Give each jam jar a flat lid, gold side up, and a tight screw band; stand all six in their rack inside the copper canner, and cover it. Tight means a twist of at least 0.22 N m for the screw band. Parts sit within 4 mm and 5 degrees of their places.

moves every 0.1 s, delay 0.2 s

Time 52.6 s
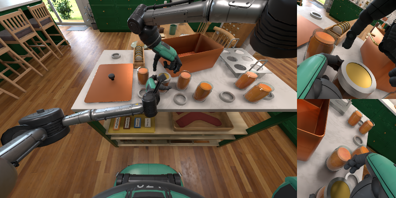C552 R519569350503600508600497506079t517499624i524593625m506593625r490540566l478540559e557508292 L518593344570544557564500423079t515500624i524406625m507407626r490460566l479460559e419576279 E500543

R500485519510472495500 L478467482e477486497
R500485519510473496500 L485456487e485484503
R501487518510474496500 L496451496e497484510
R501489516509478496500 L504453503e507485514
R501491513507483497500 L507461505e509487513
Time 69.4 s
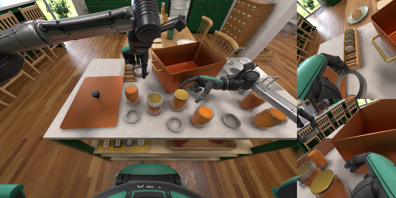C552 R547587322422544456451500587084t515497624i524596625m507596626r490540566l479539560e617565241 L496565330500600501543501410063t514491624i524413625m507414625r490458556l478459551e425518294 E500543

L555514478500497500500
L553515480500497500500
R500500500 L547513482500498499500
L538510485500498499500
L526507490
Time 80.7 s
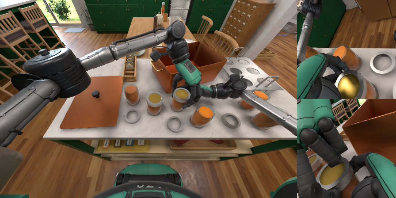C552 R536593316422544456451500587056t515512625i524581625m507584625r490542556l478542551e617566238 L534582315500600500430500572067t512494624i524413625m505412626r490458556l478458551e447540297 E500543

L499499500500480501500t501505500i500495500m500496500r500500501l500500501
L500500500500461501500t502506500i500495500m501494500r500500503l500501503e464495499
L499500500500451500500t502504500m501496500r500501503l501503504
L499499500500450499500r500502507l501502505
L500500499500452499500l500501503e472477496
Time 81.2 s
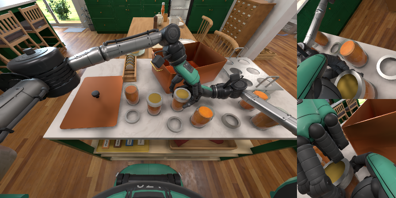C552 R536593316422544456451500587056t515512625i524581625m506584625r490542556l478542551e617566238 L534582315499600500406499534078t514500624i524407626m506407626r490458559l478460553e435539297 E500543

L501500499500453499500r500500504l500500502
L501500499500454500500r500500502l500500502e492482498
L500499499500455500500r500500502e501493500
L500499500500453500500l500500502
L501499500500451500500
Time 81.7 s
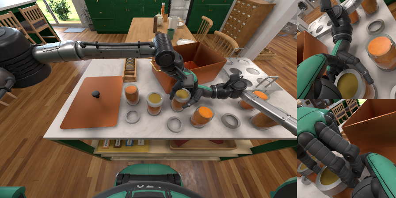C552 R536593316422544456451500587056t515512625i524581625m506584625r490542556l478542551e617566239 L534582315499600499412499453078t515500624i524407625m506407626r490460565l478461558e428530296 E500543

L501500500500450500500
L501500500500450500500e538491503
L500500501500449501500
L500501500500449502500t500499500m499500500e547493499
L499501499499449502500t500494500i499504500m500505500
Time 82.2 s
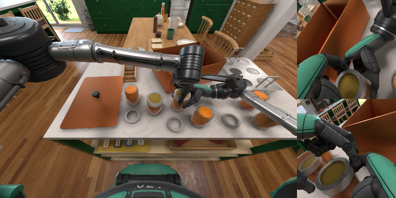C552 R536593316422544456451500587056t515512625i524581625m506584625r490542556l478542551e617566239 L534582315502600499490499401077t515500624i524408626m507407626r490460566l478461559e443526297 E500543

L499500500499449501500i499504500m500505500e546501494
L500500500500462501500t500495500i500504500m500505500
L500500499500481502500t500495500i500504500m500505500
Lt501500500i500504500m500505500
Lt501500500i500499500m500505500
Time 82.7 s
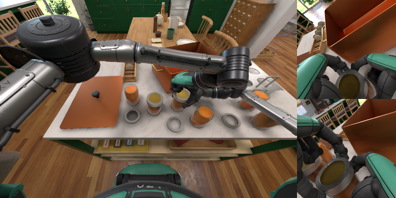C552 R536593316422544456451500587056t515512625i524582625m506584625r490542556l478542551e617566239 L534582315501600500549499413066t514494624i524413626m506413626r490460566l478461559e461526295 E500543

Lt501490500i500503500m500504499
Lt501476498i499509499m500508498r500500497l501499498
Lt502468496i499515499m500513497
L500499500500513500500t502472496i499513499r500500497l501499497
L500500500500532499500i499514499m500514497r500500497
L499500500500545499500t501474497m500514498l500500498e459494506
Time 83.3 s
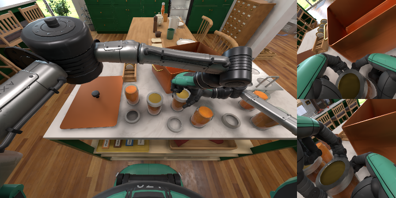C552 R536593316422544456451500587056t515512625i524581625m506584625r490542556l478542551e617566239 L534582315500600499548499412062t515492624i524414625m506415625r490460563l479460557e460526295 E500543

L499500500501550499500t501475497m500513498r500500497l500500498
L500500500501550500500i499513499r500500497l500500498e456497501
L500500499500550500500t501476497l500499498
L500500498500550499500r500499497l500499498
L500500499500551499500m500512498l500499498
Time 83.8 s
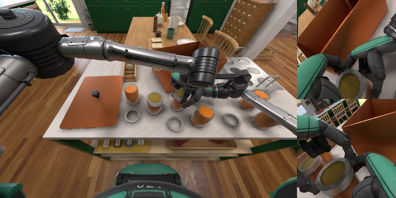C552 R536593316422544456451500587056t515512625i524581625m507584625r490542556l478542551e617566238 L534583315499600499461499408062t514492624i524414625m506415625r490460559l479460553e439525297 E500543

L500500499500550499500e474509497
Rt503537491i498482498m500481495 L500500499499547499500r499499499l500499499
L500500499499545499500
L500499499499545499500
L500500499500546500500
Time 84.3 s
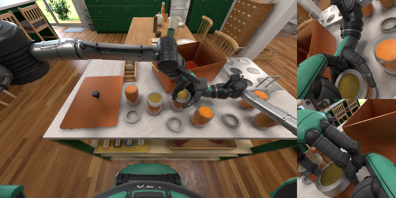C552 R535592315422544456451500587056t515511625i524581625m507584625r490542556l478542551e617566238 L534582315499600500405499470062t513491624i524414625m506414625r490458556l478458551e427530296 E500543

L500500499500548500500t503477497r500499499
L500500499499550500500
L500500499499551500500e541509503
L500500498500546500500t497477497
L500499498500528500500t492477497
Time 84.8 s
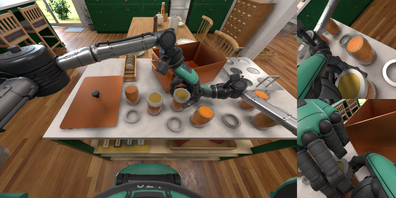C552 R535593315421544457452500588056t518511625i524581626m507583624r490542556l478542551e617566238 L534582315500600500415500552062t521492624i523414625m505415625r490457556l478458551e440540297 E500543

Rt498538490 L499500499500511500500t488477497i499512500
Lt488477497i499509500
L499500500t487477497
Rt497525496i499489499m500489498 Lt494486499i500507500m501508499
Rt499506500i500497500m500497500 Lt499497500i500502500m501502500
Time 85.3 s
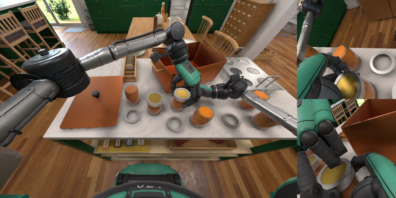C552 R536593316421544457452500588056t518511625i524581626m507583624r490542556l478542551e618566238 L534582315500600500429500571061t521491624i523416625m504415625r490457556l478458551e446540297 E500543

R501499500t500499500i500501500m500501500 L500499500t501501500i500499500m501500500
Rt500499500i500501500 Lt500502500i500499500m500499500
Rt500499500i500502500m500501500 Lt499502500i500499500m500499500
Rt500498500i500502500m500502500 Lt499502500i500498500m500498500
Rt499492500i500507500m500507501r500499502l500499501 Lt498507500i500494500m500494500r500501502l500501501
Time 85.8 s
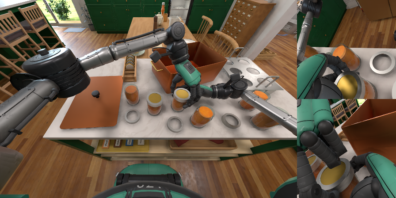C552 R536593316421544456452500587060t518509625i524583626m506585624r490542556l478542551e617566238 L534582315500600500430500571065t523493624i524413625m504413625r490457556l478458551e446540297 E500543

Rt498488499i500511500m500512501r501497503l501498505 Lt496507500i500492500m501492500r500503503l501502505
Rt498492500i500508500m500508501r500499506l500499504 Lt495505500m502494500r500502506l500501503
Rt498498500m500502500r500499504l501498504 L500500500t495501500i500499500m502499500r500501504l501502505
Rt499502500m500498500l500499504 Lm501502500l500501504
Rr500500502l501499504 Lr500500502
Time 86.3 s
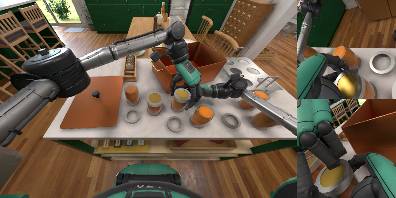C552 R536592316422544456451500587082t516498625i524594626m507596625r490540561l478540555e617566238 L534582315500600500430500572081t518500624i524405625m506404625r490460560l478459555e446540297 E500543

Rr500500502 Lr500500502
Rr500500502 L499498500r500500502l501500501
Rr500500502 L496487501500498500500r500500502l501500501
Rr500500502 L492474503500494500500t499499500i500501500m500501500r500500503
R506496503 L479474507500484500500t499493500i500507500m500507500
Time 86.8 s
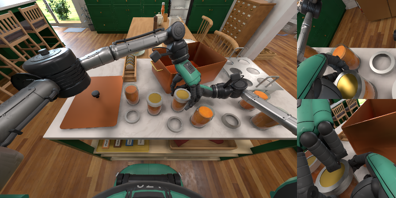C552 R536592316422544456451500587079t516500625i524594626m507594625r490540564l479539559e617566238 L534582315500600500430500572079t516500624i524406625m506407626r490460564l478461559e446540297 E500543

R515491508 L464485513500474500500t500488500i500512500m500512500e448492496
R518489511 L453494517500467500500t500489500i500511500m500512500e437494491
R517490510 L451498517499465500500t500490500i500511500m500512500e438495485
R511494506 L453500518499465500500t500490500i500512500m500512500
L455500519500466500500t500491500i500512500m500512500
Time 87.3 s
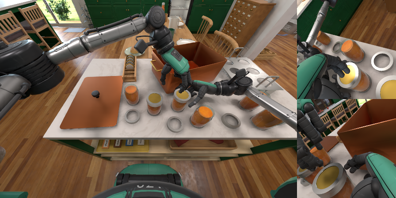C552 R543589319422544456451500587079t516500625i524594626m507594625r490540566l479539559e618565240 L516573322500600500405500532052t515487625i524420626m506421626r490460566l479461559e421536294 E500543

L460502525500466500500t500490500i500513500m500513500
L465503532500465500500t500490500i500506500m500506500
R500500500 L470504538499465500500t500490500i500506500m500505500e482491489
L474505542499465501500t500496499i500504499m500504499r500500499
L476506544500466501500t500499500i500502500m500502500r500499500
